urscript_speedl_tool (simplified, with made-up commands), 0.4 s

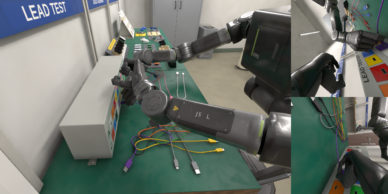R -98 398 539, -62 77 -17, 26 0 -97, 0, tips 18 43 105, 19 53 106, 7 46 62, -10 44 56, -22 42 51. L -103 221 470, -91 -1 42, -41 22 -88, 9, tips 18 -30 107, 18 -64 108, 6 -44 74, -10 -41 66, -21 -39 59. Base. Camera 431, -1 56 83, 100 2 0

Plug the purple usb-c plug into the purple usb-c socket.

right: speedl(in_tool([0.011, 0.003, -0.007, 0.00, 0.00, 0.01]), a=5)
right: rq_move(255)
right: set_thumb([0.000, 0.000, 0.000])
right: set_index([0.000, 0.000, 0.000])
right: set_middle([0.000, 0.000, 0.000])
right: set_ring([0.000, 0.000, 0.000])
right: set_little([0.000, 0.000, 0.000])
left: speedl(in_tool([0.002, 0.003, 0.003, 0.00, 0.00, 0.00]), a=5)
left: rq_move(230)
left: set_thumb([0.000, 0.000, 0.000])
left: set_index([0.000, 0.000, 0.000])
left: set_middle([0.000, 0.000, 0.000])
left: set_ring([0.000, 0.000, 0.000])
left: set_little([0.000, 0.000, 0.000])
set_base([0.000, 0.000, 0.000])
